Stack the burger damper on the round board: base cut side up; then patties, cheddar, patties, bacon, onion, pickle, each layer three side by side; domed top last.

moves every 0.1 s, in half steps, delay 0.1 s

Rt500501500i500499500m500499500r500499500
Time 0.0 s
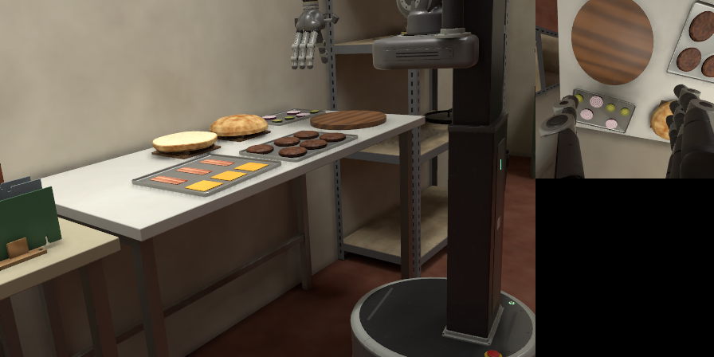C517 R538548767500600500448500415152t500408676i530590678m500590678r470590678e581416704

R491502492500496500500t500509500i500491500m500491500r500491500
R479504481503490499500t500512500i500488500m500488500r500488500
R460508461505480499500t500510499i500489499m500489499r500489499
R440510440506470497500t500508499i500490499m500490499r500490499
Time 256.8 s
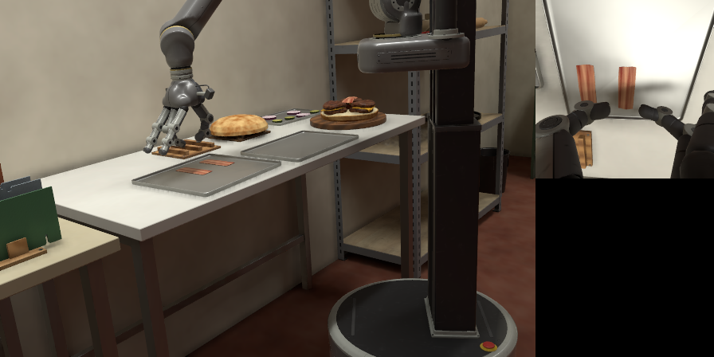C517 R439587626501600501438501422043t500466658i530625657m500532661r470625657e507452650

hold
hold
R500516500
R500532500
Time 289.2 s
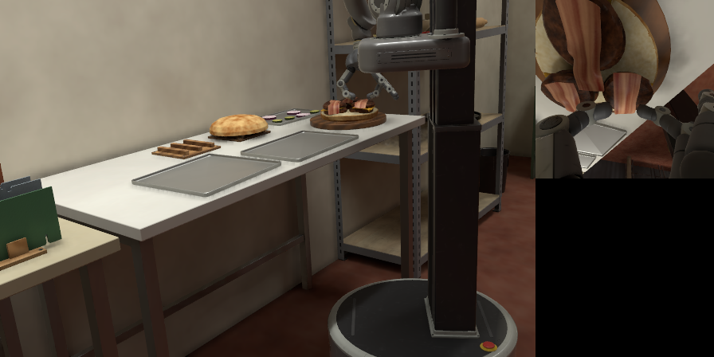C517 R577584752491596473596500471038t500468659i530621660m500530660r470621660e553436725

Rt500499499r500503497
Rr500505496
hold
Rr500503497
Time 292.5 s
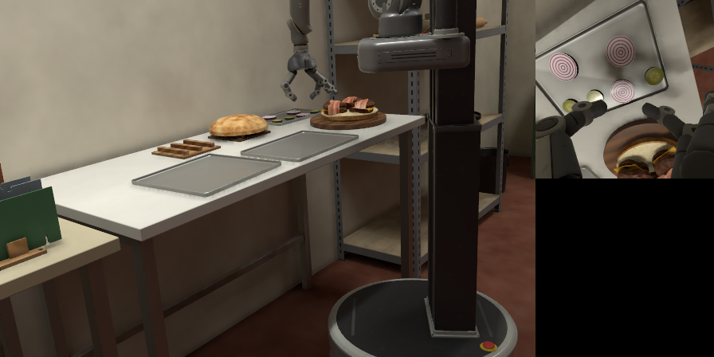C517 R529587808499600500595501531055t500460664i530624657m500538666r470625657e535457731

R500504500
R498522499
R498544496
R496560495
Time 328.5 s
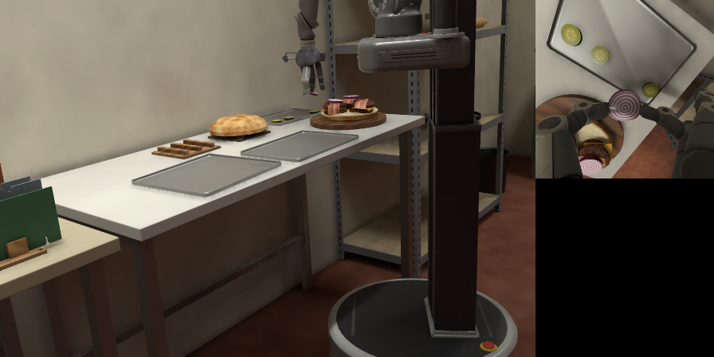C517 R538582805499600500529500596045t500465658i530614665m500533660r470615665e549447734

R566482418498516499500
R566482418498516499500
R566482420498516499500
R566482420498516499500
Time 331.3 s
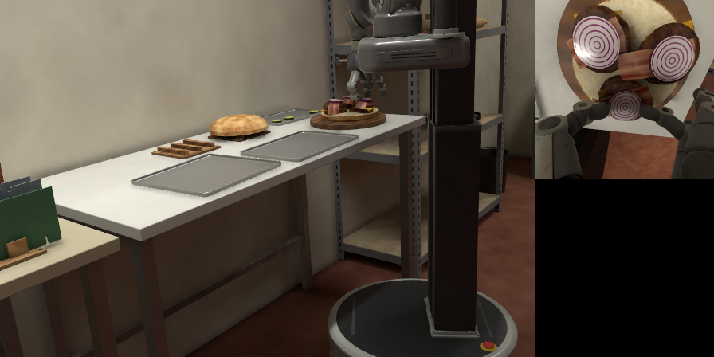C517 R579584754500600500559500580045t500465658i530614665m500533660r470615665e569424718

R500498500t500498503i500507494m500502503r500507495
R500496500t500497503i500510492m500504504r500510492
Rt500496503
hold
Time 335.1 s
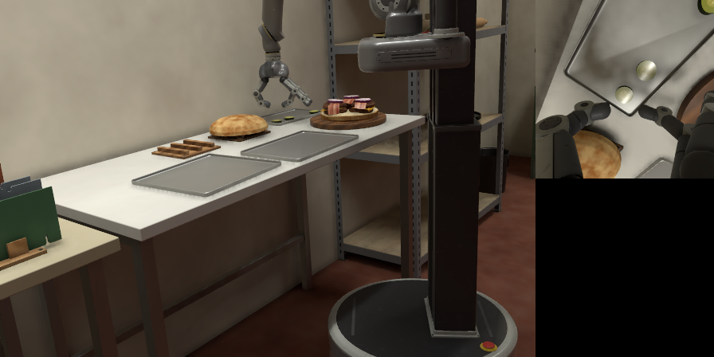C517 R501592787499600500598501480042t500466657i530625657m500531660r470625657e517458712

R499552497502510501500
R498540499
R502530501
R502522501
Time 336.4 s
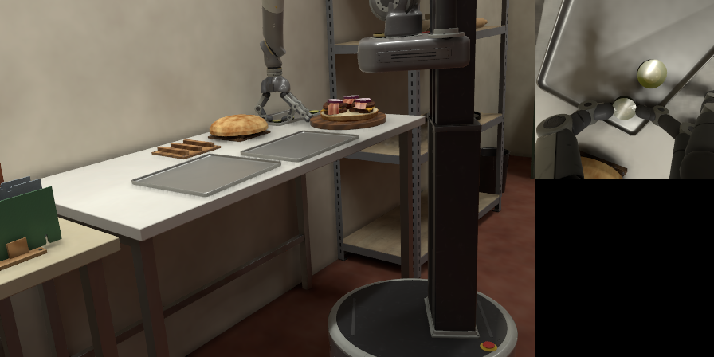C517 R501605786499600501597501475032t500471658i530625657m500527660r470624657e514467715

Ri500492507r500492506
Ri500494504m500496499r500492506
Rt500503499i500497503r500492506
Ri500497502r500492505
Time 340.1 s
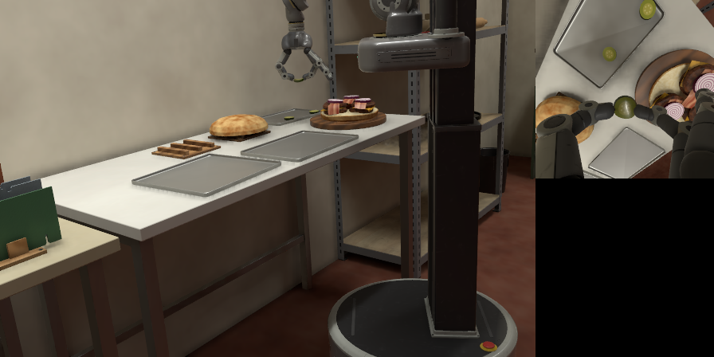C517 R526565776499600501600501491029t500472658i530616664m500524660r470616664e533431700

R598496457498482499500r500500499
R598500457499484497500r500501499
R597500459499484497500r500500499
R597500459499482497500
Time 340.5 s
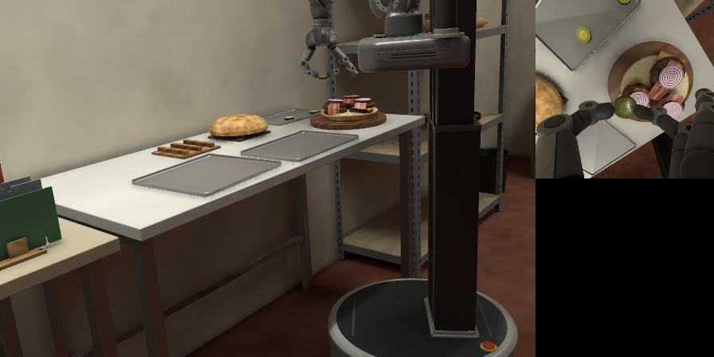C517 R548563766499600501600501505029t500472658i530616664m500524660r470616664e546422698

R597500459498482499500
R592508460498484499500
R582518466499486497500
R555530476499490497500
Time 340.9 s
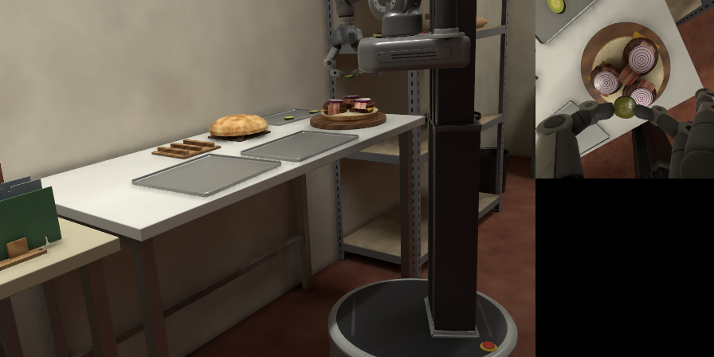C517 R570564757499600500598501518029t500472658i530616664m500524660r470616663e558416698

R528536488
R509524496498498499500
R503508499
hold
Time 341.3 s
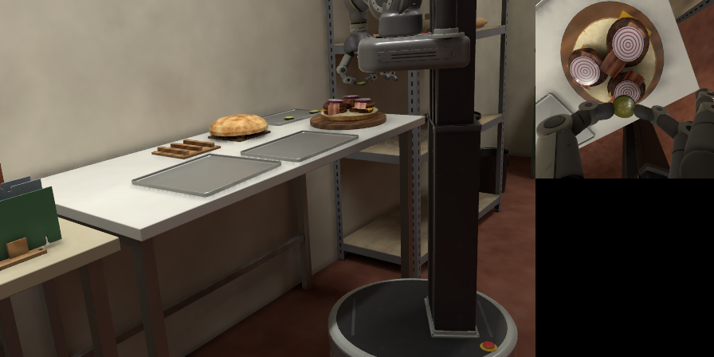C517 R578570754500600499597500523029t500472658i530616664m500524660r470616663e561418704

hold
R502516501
R504534500
R506544501503500499500e507520541
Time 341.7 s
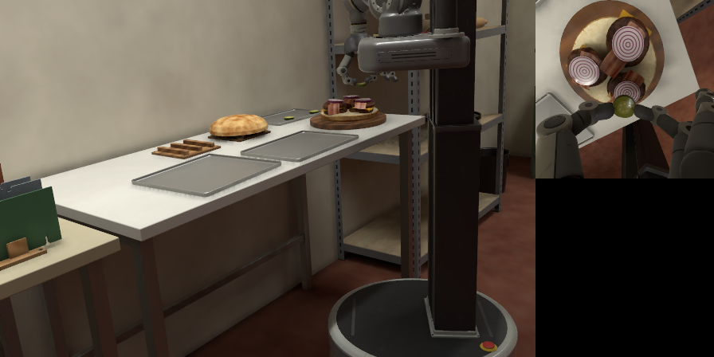C517 R578572753500600499597500523029t500472658i530616664m500524660r470616663e561418705

R503544502e511520541
R503534499
R501524498
R500512500
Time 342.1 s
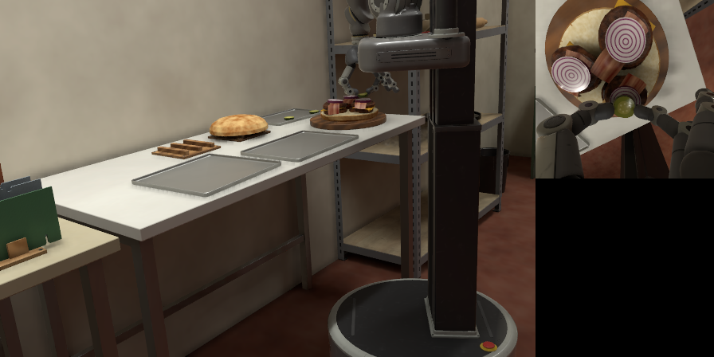C517 R579581754501600500597499523029t500472658i530616664m500524660r470616663e562423714

Rm500498500r500501500
R500498500t500500499i500502498m500501500r500503499
R500496500t500497500i500506495m500504500r500505496
R500496500t500495500i500508494m500507500r500506495
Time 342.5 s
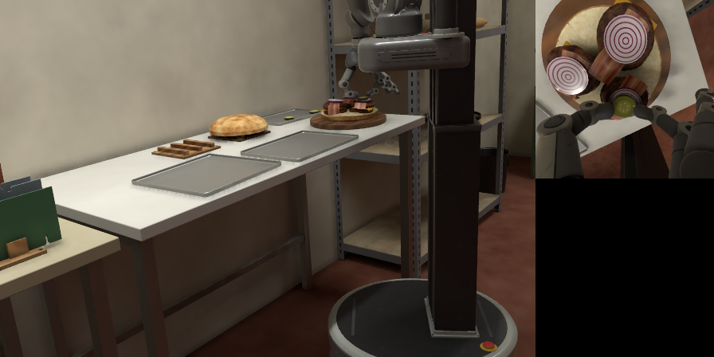C517 R579582754500600501597499523028t500472657i530617664m500524660r470618662e562424715

Ri500506495r500504496
R500498500
Rr500505496
hold
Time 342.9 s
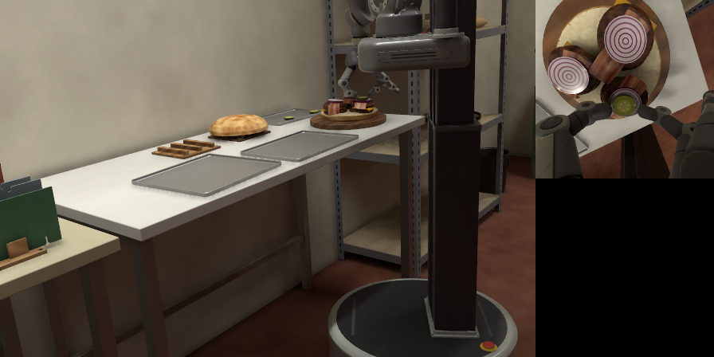C517 R579582754500600501597499523039t500468657i530624657m500530660r470620661e562423714

hold
R500484500499502502500
R501464498t500499500m500501500
R499442497
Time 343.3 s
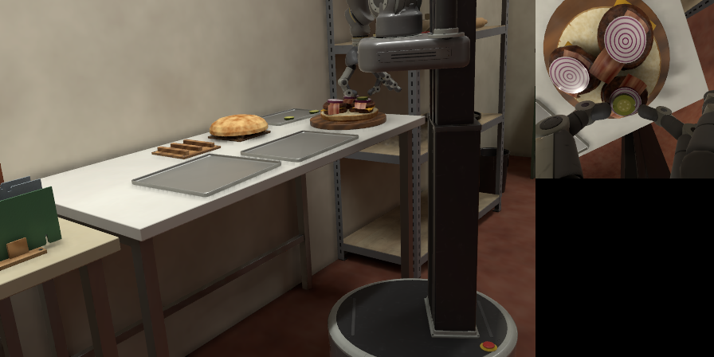C517 R579580754500600500597500523040t500467657i530624657m500531660r470625657e562422713

R497432501
R489450507498500499500
R477476517
R452498535498498499500
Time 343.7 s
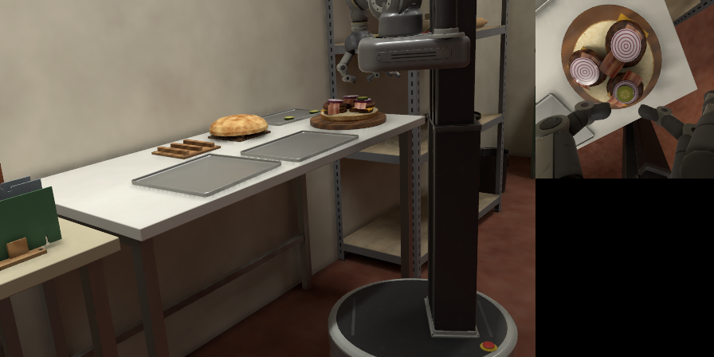C517 R578568754499600500597500522041t500467657i530624657m500531660r470625657e562416702

R429512547
R414520557500498500500
R408522565
R405522565499496502500
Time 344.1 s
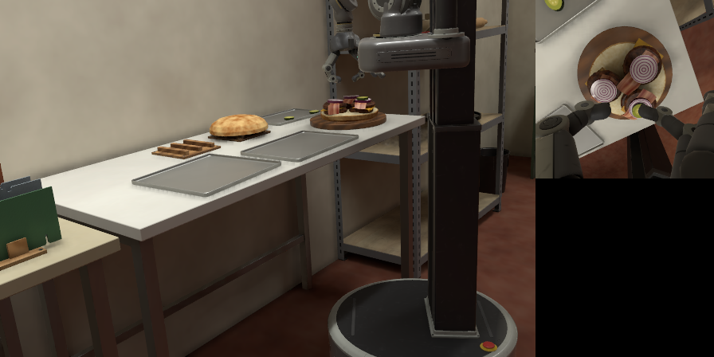C517 R564570764500600500597500524041t500467657i530624657m500531660r470625657e553422706

R405520565
R405520565502498501500
R403522564503498502500
R403522564
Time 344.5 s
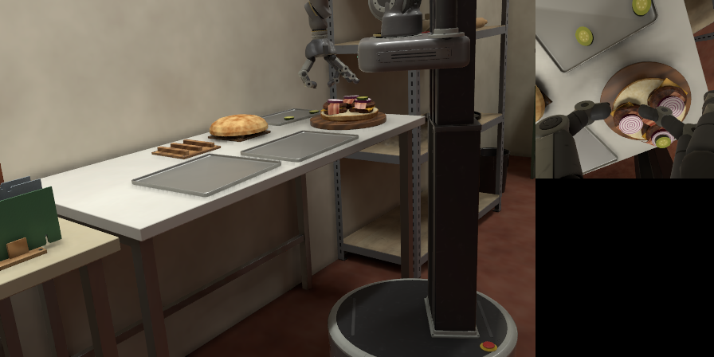C517 R543574779500600499597500526041t500467657i530624657m500531660r470625657e540433712

R405522565501498503500
R412532560
R425542554502498501500
R448540539
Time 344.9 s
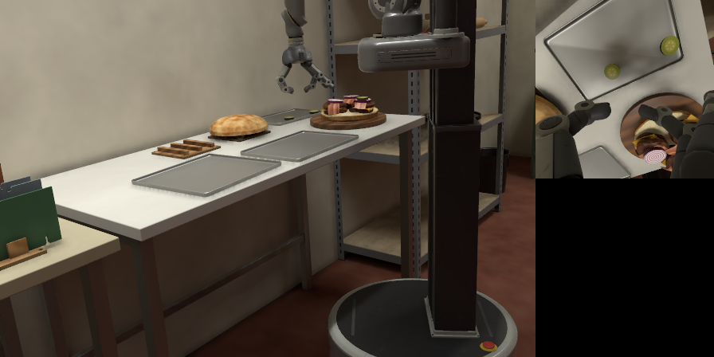C517 R522580793500600498596501527041t500467657i530624657m500531660r470625657e530447719

R471534523502498504500
R488518509
hold
R502500501
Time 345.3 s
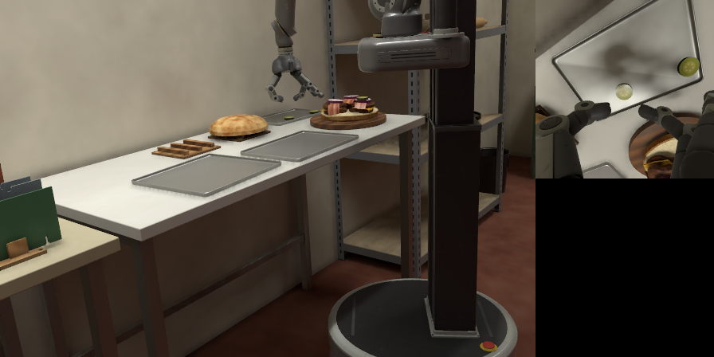C517 R514588799499600499596501528041t500467657i530624657m500531660r470625657e527457723

hold
hold
hold
R501514498
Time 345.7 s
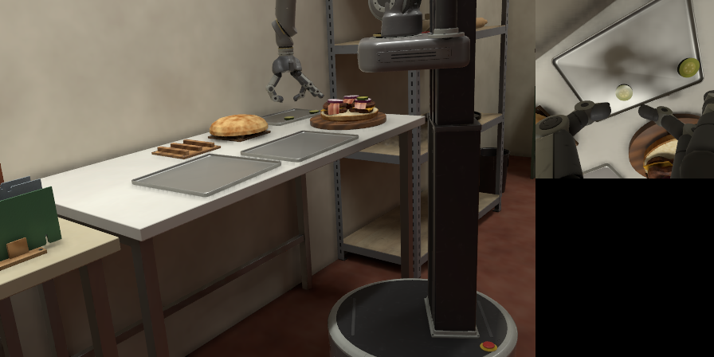C517 R514588799498600499596502528041t500467657i530624657m500531660r470625657e527456723

R501530498
R501548498501498498500
R501558498501496498500
R501552498
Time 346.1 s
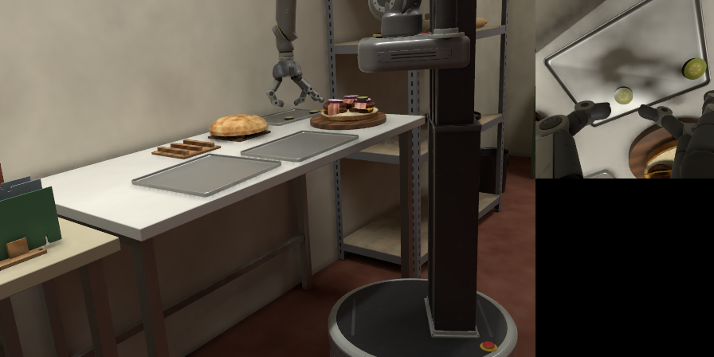C517 R514594799499600500596501529041t500467657i530624657m500531660r470625657e526460725

R500540500
R500528500
R501520498
R500510500
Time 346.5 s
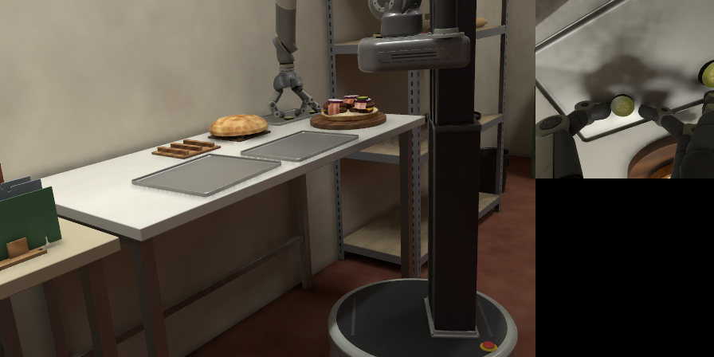C517 R514603798499600500595501530041t500467657i530624657m500531660r470625657e525466727

hold
hold
Rt500505501m500496500
Rt500506501m500495500
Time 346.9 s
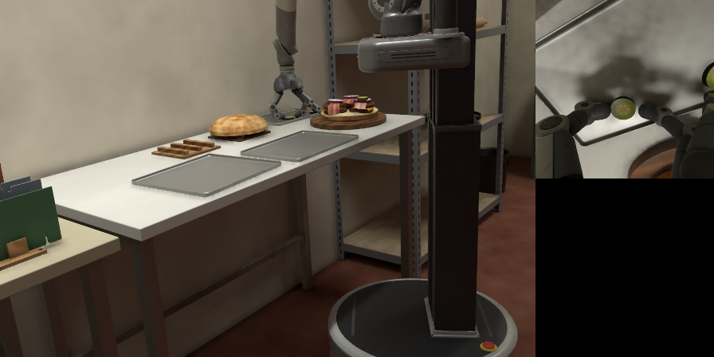C517 R514605798499600500595501530041t500467657i530624657m500531660r470625657e525467728

Rm500495500
Rt500500499m500499500
Rt500501499i500496503m500496499r500497503
Ri500493506m500495498r500493506
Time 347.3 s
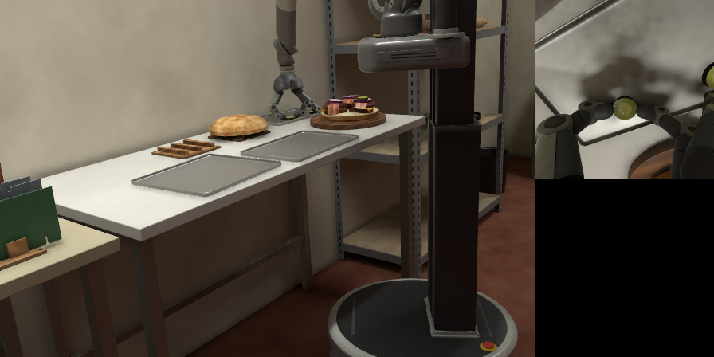C517 R514605798499600500595501530034t500471658i530624657m500528660r470625657e525467728

Rt500502499i500492506r500493506
Rt500503499i500492506r500492506
Ri500492506r500492506
Ri500492506m500497499r500492505
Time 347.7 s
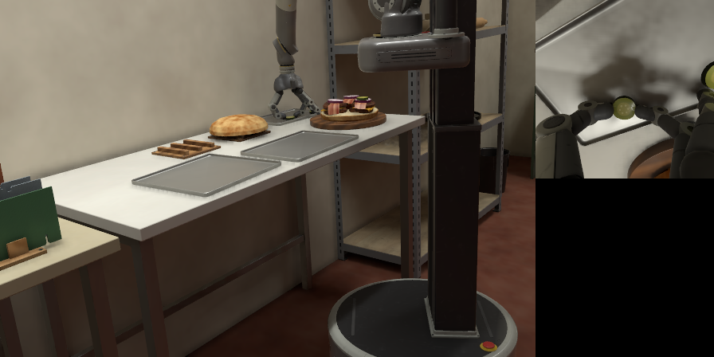C517 R514604798499600500596501530031t500471657i530617663m500525659r470616664e525467728

Ri500492505r500493505
Ri500492505m500496499r500494504
Ri500492505r500493504
Rr500496503
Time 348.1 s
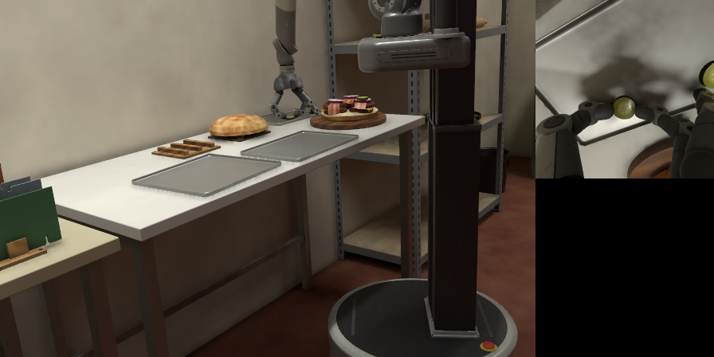C517 R514604799500600500596500530030t500472657i530614665m500525659r470610668e524467727

R497502498i500494504r500496502
Rm500498500r500497501
R498500499i500495503r500499500
R498500499i500496503
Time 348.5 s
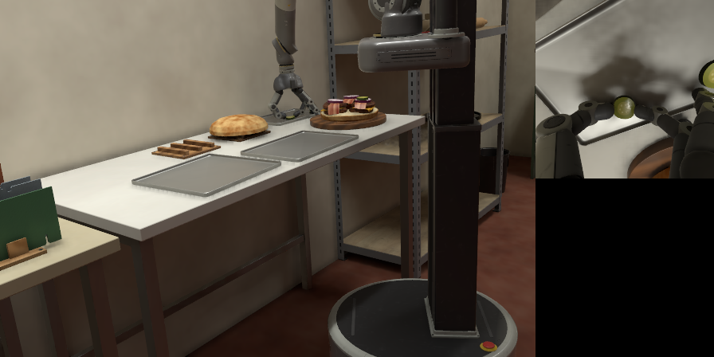C517 R514604799501600500596499530029t500472658i530612666m500525660r470608669e524467727

R498498499i500497502r500502499
R498496499t500502500i500498502
R498496499i500499501r500502499
R500494500r500502499
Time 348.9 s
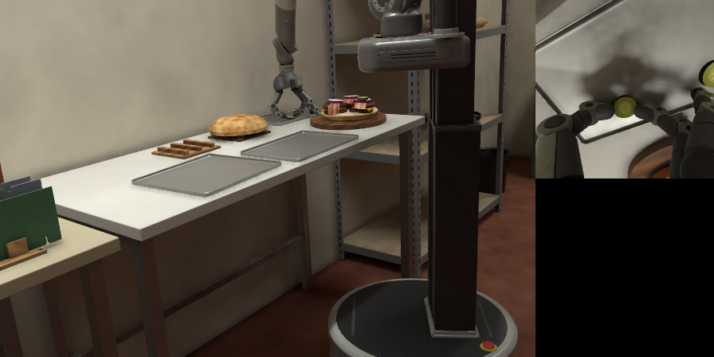C517 R514603798500600500595500530028t500473657i530611667m500524660r470610668e524466727

R500492500
R500490500i500501499r500501499
R500484500t500500501i500513490m500502501r500513490
R500478500m500502501
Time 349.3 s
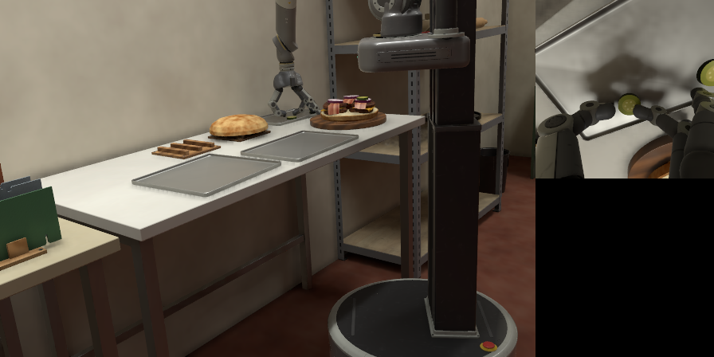C517 R514601798499600500595501530026t500474658i530612667m500523659r470612667e525465727

R500484500i500510492
R500494500r500503497
hold
R500500500t500494499m500505500r500501499
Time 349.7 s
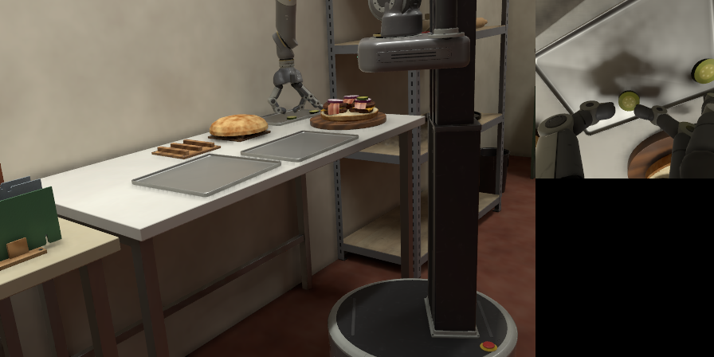C517 R514599798499600500595501530028t500473658i530624657m500524660r470623658e525463726

R501500498500502500500t500488503m500514506r500504497
R500500500501506498500t500485509m500516510
R502498501501508498500t500489509r500502498
R502498501499510497500
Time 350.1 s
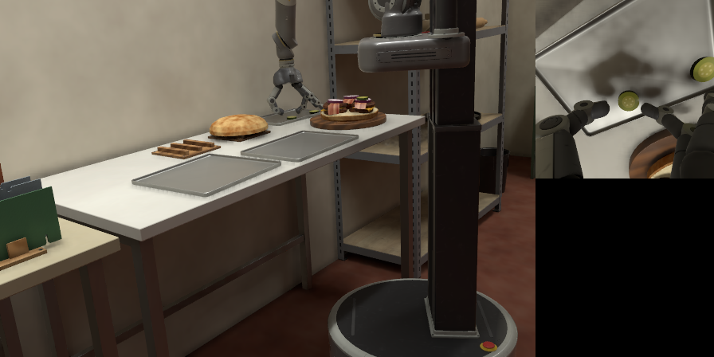C517 R514599798500600500596500527054t500461664i530624657m500539668r470625657e525463726

R502498501500510496500t500497503
R500502500502510497500t500497502m500500501
R501506498501508498500t500499500
R501508498t500501498
